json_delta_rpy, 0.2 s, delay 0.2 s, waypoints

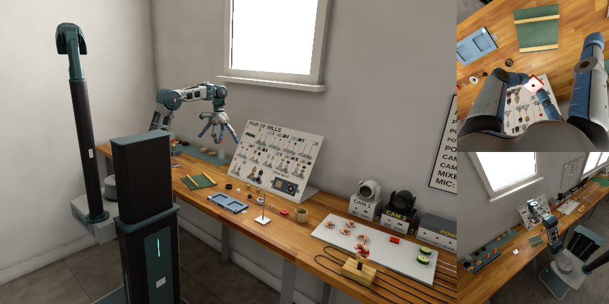R -23 -544 1099, -1 0 -100, 33 -94 0, 28, tips 0 -23 157, 116 0 145, 0 24 157, -111 0 148. Base. Camera -1102 541 1558, 64 -69 -33, -73 -68 2

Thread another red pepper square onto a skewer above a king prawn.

{"arm": {"position": {"x": -0.4, "y": 0.0, "z": 0.0}, "grip": 0.08, "thumb": {"thumb_x": 0.0, "thumb_y": 1.5, "thumb_z": -0.7}, "index": {"index_x": 0.3, "index_y": 0.0, "index_z": -0.2}, "middle": {"middle_x": 0.0, "middle_y": -2.9, "middle_z": -1.2}, "ring": {"ring_x": -0.1, "ring_y": 0.0, "ring_z": -0.1}}, "base": {"forward": 196.1, "left": 0.5, "turn_left": 0.3}}
